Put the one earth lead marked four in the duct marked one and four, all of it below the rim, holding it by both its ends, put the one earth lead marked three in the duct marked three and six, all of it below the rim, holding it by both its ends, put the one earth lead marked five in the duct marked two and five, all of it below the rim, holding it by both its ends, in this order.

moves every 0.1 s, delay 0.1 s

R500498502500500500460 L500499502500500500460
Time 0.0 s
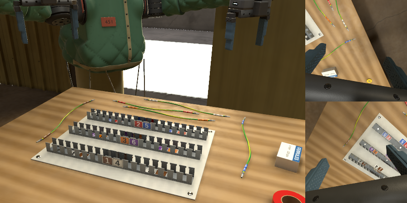C524 R439538423500600500586500551110e319502459 L567545444500600500586500552110e617507559

R503500503500503500460 L500500501500503500460
R507503506500507500460 L499503501500507500460
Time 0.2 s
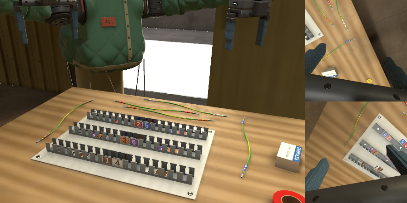C524 R439538423500600500586500551104e319502459 L567545444500600500586500551104e617507559

R511507509500512500460 L499506501500512500460
R514509512500515500468 L499508501500516500468
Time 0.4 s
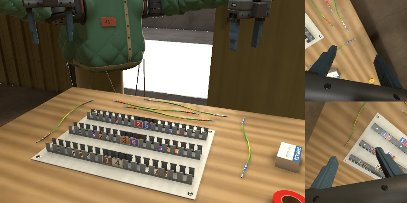C524 R441539424500600500589500545061e320502458 L566547444500600500589500546068e617507559

R516510513500517500500 L498508500500518500500
R516511513500518500500 L497509500499518500500
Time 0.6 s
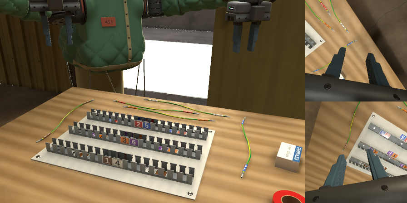C524 R444542427500600500594500535040e321502457 L566549444500600500594500534040e617509559

R516511513500518500500e514496491 L497509500499518500500
R516511514500518500500e515495491 L498510500500519500500
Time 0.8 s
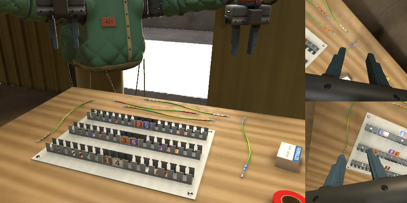C524 R447544429500600500598500522040e323502456 L565551443500600500598500521040e617510558

R517511514499518500500e515495491 L498509500500519500500
R517512514500519500500 L498510501500519500500
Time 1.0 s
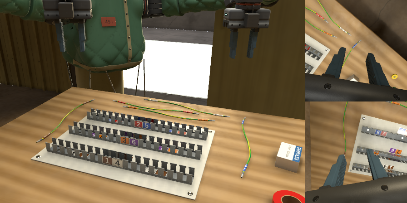C524 R450547432500600500600500509040e326500455 L565553443500600500600500507040e617512558

R517511513500518500500 L498509501500519500500e497506494
R517512514500518500500 L498510500500519500500
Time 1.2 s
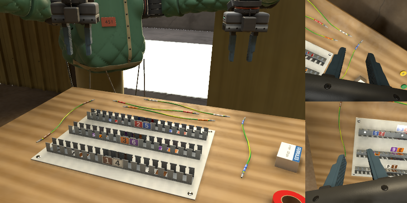C524 R454550434500600500600500495040e328500453 L564556443500600500600500494040e617513558

R516511514500518500500 L497509500500519500500
R516511513500518499500 L497510500500519500500
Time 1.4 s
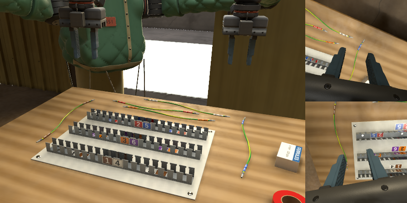C524 R457553437499600500598501482040e331499452 L564558442500600500598500480040e617514557

R516511513500518499500 L497509500500519500500
R516511514500518500500e518495491 L498509500500518500500
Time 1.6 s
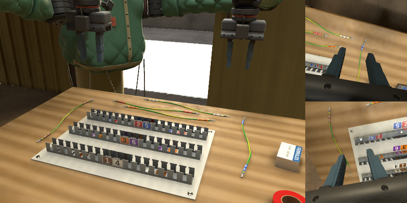C524 R461555439500600500595500468040e334499450 L563560442500600500594500466040e617516557

R517511514500518500500 L498509500500518500500
R517510513500518500500 L498509500500518501500
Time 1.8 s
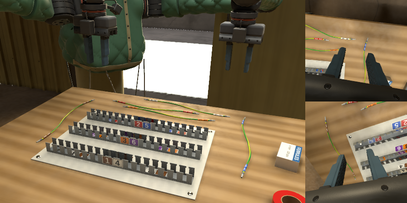C524 R465559443500600500588500453040e339497448 L563563442500600500587500450040e617518556

R516511513500518500500 L497509500500519501500e497507495
R516511513499518500500 L497509500499519500500
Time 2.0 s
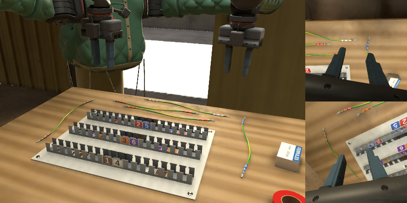C524 R468561445500600500583500444040e341497447 L562565442500600500581501442040e617519556

R517511514499518500500 L497508501499519499500
R517511514500518500500e523497490 L498509501500519500500
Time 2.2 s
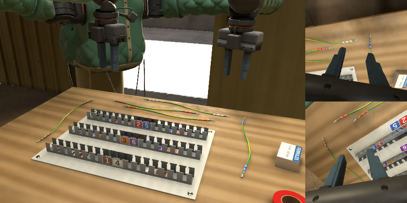C524 R471564447500600500575500434040e344497446 L562567441500600500572500431040e616519556

R516511513500518500500e522496491 L498510500500518500500
R516511513500518499500 L498510500500518500500
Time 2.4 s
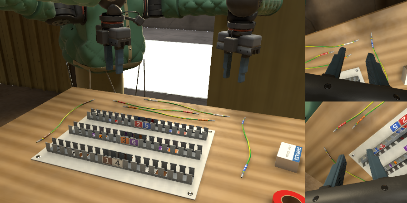C524 R474566450500600500565500424040e349496444 L561569441500600500562500421040e616520555

R516512514500519499500 L497510500500519500500
R517512513500519500500 L497509500500519500500
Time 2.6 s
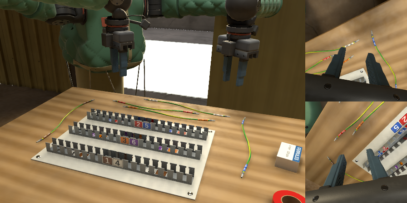C524 R478569453500600500554500416040e352495443 L561572441500600500551500414040e616522555

R517511513500518500500 L498509500500519500500
R517511513500518500500e526499492 L498509501500519500500
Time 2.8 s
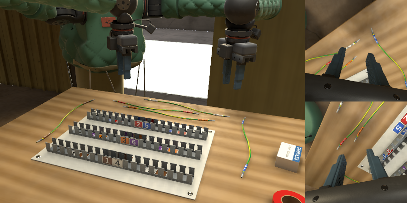C524 R481572455500600500542500409040e357495441 L560574440500600500538500408040e616523554

R516511514500518500500e525500492 L498510501500519500500
R516511513500518500500e527499493 L498509500499518500500
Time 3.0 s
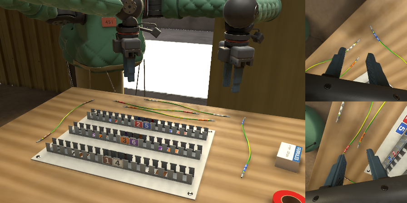C524 R485575457500600500530500405040e361494440 L559576440500600500525500403040e616525554

R517512514500518500500e527503492 L498510500499519500500
R517512513499519500500e528502493 L497510500500519500500
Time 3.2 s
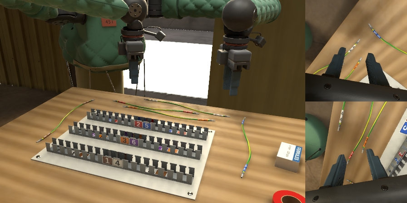C524 R488577460500600500517500401040e366493439 L559578440500600500511500401040e616526554

R516511513499518499500 L497509500500519500500
R516511513500518499500 L497508500500519500500
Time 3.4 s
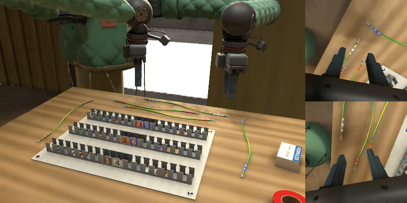C524 R491580463500600500503500400040e371493438 L558581440500600500497500400040e615527553

R515511513500517500500 L498508500500518500500e496506494
R514509512500515500500 L498508500500516500500
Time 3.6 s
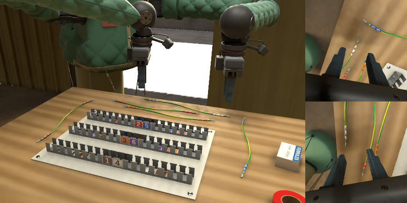C524 R495583465500600500490500400040e375493437 L558583440500600500483500401040e615528553

R512508510500513500500 L498506500500513500500
R509506507500510500500 L498505501500509501500
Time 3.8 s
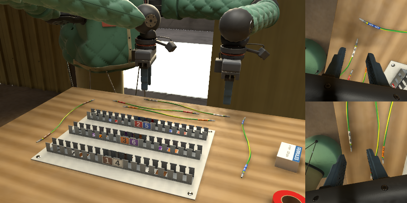C524 R498585467500600500480500402040e380493436 L558585439500600500472500404040e615528552

R505503505500506500500 L499502501499506500500
hold
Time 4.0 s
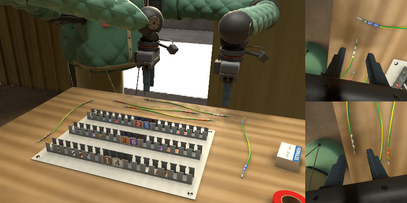C524 R499586468500600500473500404040e383494436 L557586439500600500467500406040e615529552

R500498502
hold
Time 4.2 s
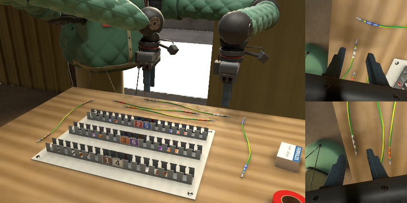C524 R499587469500600500472500404040e384494435 L557586439500600500465500406040e615530552

hold
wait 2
R500498502 L500497502
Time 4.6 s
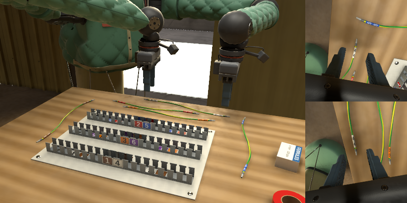C524 R499586469500600500472500404040e384494435 L557586439500600500465500406040e615530552

hold
R500498502
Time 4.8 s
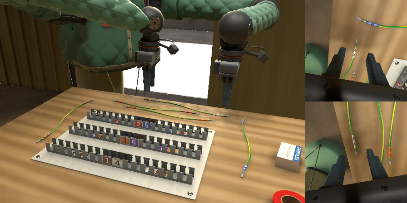C524 R499586469500600500472500404040e384494435 L557586439500600500465500406040e615530552

hold
R500498501
R500500501500501500482 L499501501500500501482
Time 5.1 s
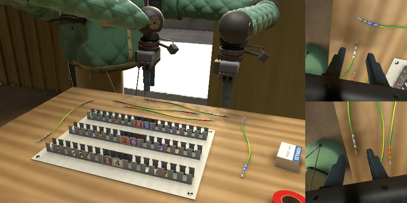C524 R499586469500600500472500404040e384494435 L557586439500600500465500406040e615529552

R500508502500502500500 L499509501
R499517503500503500500e509509497 L499517501501500500500
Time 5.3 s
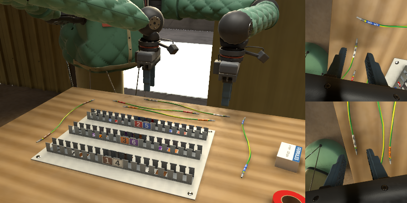C524 R499587469500600500472500404040e384494435 L557587439500600500465500406026e615530552

R499522503499503500500 L499522501
R500520502499503500500 L499521502
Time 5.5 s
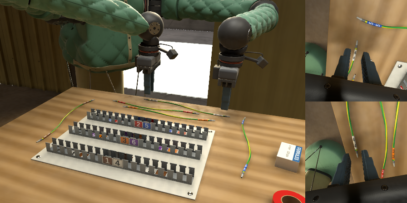C524 R499591470500600500469500405022e385495435 L557591439500600501465500406022e615532552

R500515502 L499516502
R500509501 L499509502
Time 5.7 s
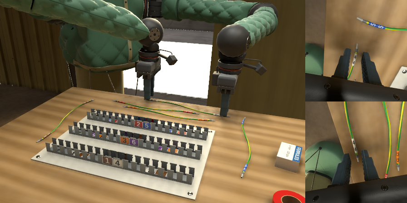C524 R499596470500600500468500405022e386497434 L557596440500600501465501406022e614534552

hold
L500500501
